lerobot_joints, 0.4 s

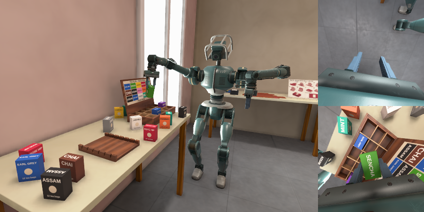R joints 115 30 -124 40 -61 87 -45, 629 -366 251, 12 0 -99, 76 -65 9, 43. L joints 112 59 -111 104 -80 85 -52, 450 297 152, 1 -1 -100, -100 8 -1, 51. Torso joints 347. Base. Camera 1764 329 405, -86 -47 -22, -48 88 2
{"right_j1.pos": 114.7, "right_j2.pos": 30.2, "right_j3.pos": -123.6, "right_j4.pos": 39.9, "right_j5.pos": -61.5, "right_j6.pos": 87.1, "right_j7.pos": -45.2, "right_grip.pos": 39, "left_j1.pos": 112.2, "left_j2.pos": 59.4, "left_j3.pos": -111.3, "left_j4.pos": 104.4, "left_j5.pos": -79.7, "left_j6.pos": 84.6, "left_j7.pos": -52.3, "left_grip.pos": 46, "t1.pos": 346.8, "forward.pos": 0.0, "left.pos": 0.0, "turn_left.pos": 0.0}

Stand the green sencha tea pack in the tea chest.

{"right_j1.pos": 111.4, "right_j2.pos": 29.2, "right_j3.pos": -123.7, "right_j4.pos": 29.8, "right_j5.pos": -60.9, "right_j6.pos": 85.5, "right_j7.pos": -35.7, "right_grip.pos": 38, "left_j1.pos": 112.2, "left_j2.pos": 59.5, "left_j3.pos": -111.3, "left_j4.pos": 104.5, "left_j5.pos": -79.7, "left_j6.pos": 84.6, "left_j7.pos": -52.2, "left_grip.pos": 46, "t1.pos": 346.8, "forward.pos": 0.0, "left.pos": 0.0, "turn_left.pos": 0.0}
